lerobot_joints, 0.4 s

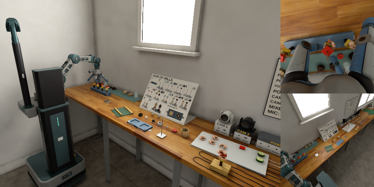R joints 91 -3 39 67 0 74 -33, 74 -644 974, 0 0 -100, 57 -82 0, 41, tips 0 -30 157, 122 0 140, 0 30 157, -121 0 141. Torso joints 586. Base. Camera -1704 564 1558, 63 -70 -33, -74 -67 2
{"j1.pos": 90.8, "j2.pos": -2.8, "j3.pos": 38.7, "j4.pos": 67.1, "j5.pos": 0.4, "j6.pos": 74.2, "j7.pos": -32.9, "grip.pos": 25, "thumb_x.pos": 0.0, "thumb_y.pos": -30.3, "thumb_z.pos": 157.4, "index_x.pos": 122.3, "index_y.pos": 0.0, "index_z.pos": 139.8, "middle_x.pos": 0.0, "middle_y.pos": 29.5, "middle_z.pos": 157.4, "ring_x.pos": -120.9, "ring_y.pos": 0.0, "ring_z.pos": 141.0, "t1.pos": 585.7, "forward.pos": 0.0, "left.pos": 0.0, "turn_left.pos": 0.0}

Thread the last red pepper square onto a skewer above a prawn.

{"j1.pos": 91.8, "j2.pos": -2.2, "j3.pos": 32.3, "j4.pos": 64.2, "j5.pos": 0.7, "j6.pos": 83.4, "j7.pos": -32.7, "grip.pos": 26, "thumb_x.pos": 0.0, "thumb_y.pos": -30.5, "thumb_z.pos": 157.4, "index_x.pos": 123.6, "index_y.pos": 0.0, "index_z.pos": 138.4, "middle_x.pos": 0.0, "middle_y.pos": 30.6, "middle_z.pos": 157.7, "ring_x.pos": -123.8, "ring_y.pos": 0.0, "ring_z.pos": 138.2, "t1.pos": 585.4, "forward.pos": 0.0, "left.pos": 0.0, "turn_left.pos": 0.0}
